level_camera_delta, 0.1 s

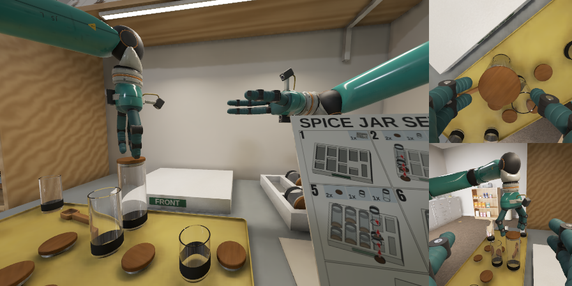R 61 -69 339, -99 0 -15, -15 0 99, 117, tips 0 -67 146, 12 68 147, -12 68 147. L -200 41 343, -1 100 2, 65 2 -76, 72, tips 0 46 145, 12 -43 146, -12 -44 146. Base. Camera 236, 0 8 100, 100 0 0

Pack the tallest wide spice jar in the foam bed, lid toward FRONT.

R500501500500500500503t500498500i500501500m500501500 L500499500500500500494t500496500i500502501m500502500 B500500500
